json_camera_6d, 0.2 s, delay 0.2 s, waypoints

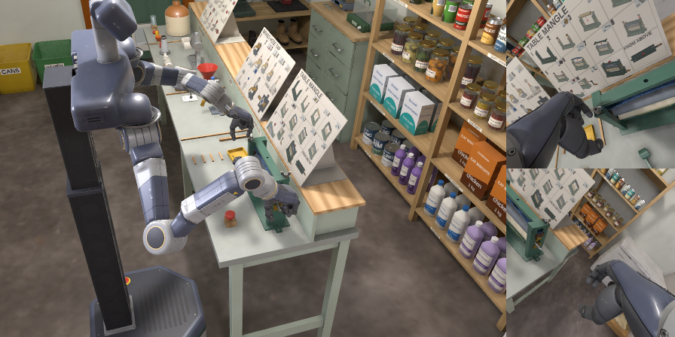R 76 133 1343, -2 79 61, 85 -31 43, 40, tips 15 20 124, 23 74 125, 6 75 125, -10 40 66, -21 39 59. L -43 -128 1798, -3 79 61, -86 29 -42, 30, tips 15 -14 124, 15 -73 125, 7 -44 74, -10 -40 66, -21 -39 59. Base. Camera 1243, 2 -79 -61
{"right": {"position": [0.076, 0.133, 1.343], "rotation": [-0.529, -0.527, 0.665, 0.848, -0.311, 0.429], "gripper": 0.040, "thumb": [0.015, 0.020, 0.124], "index": [0.023, 0.074, 0.125], "middle": [0.006, 0.075, 0.125], "ring": [-0.010, 0.040, 0.066], "little": [-0.021, 0.039, 0.059]}, "left": {"position": [-0.043, -0.128, 1.798], "rotation": [0.514, 0.535, -0.671, -0.858, 0.294, -0.422], "gripper": 0.030, "thumb": [0.015, -0.014, 0.124], "index": [0.015, -0.073, 0.125], "middle": [0.007, -0.044, 0.074], "ring": [-0.010, -0.040, 0.066], "little": [-0.021, -0.039, 0.059]}, "base": [0.000, 0.000, 0.000]}

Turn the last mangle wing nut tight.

{"right": {"position": [0.076, 0.133, 1.343], "rotation": [-0.529, -0.527, 0.665, 0.848, -0.311, 0.429], "gripper": 0.040, "thumb": [0.014, 0.020, 0.124], "index": [0.023, 0.075, 0.125], "middle": [0.006, 0.075, 0.125], "ring": [-0.010, 0.040, 0.066], "little": [-0.022, 0.039, 0.059]}, "left": {"position": [-0.022, -0.122, 1.792], "rotation": [0.495, 0.537, -0.683, -0.869, 0.284, -0.406], "gripper": 0.035, "thumb": [0.015, -0.014, 0.124], "index": [0.014, -0.083, 0.125], "middle": [0.006, -0.044, 0.074], "ring": [-0.010, -0.040, 0.066], "little": [-0.021, -0.039, 0.059]}, "base": [0.000, 0.000, 0.000]}
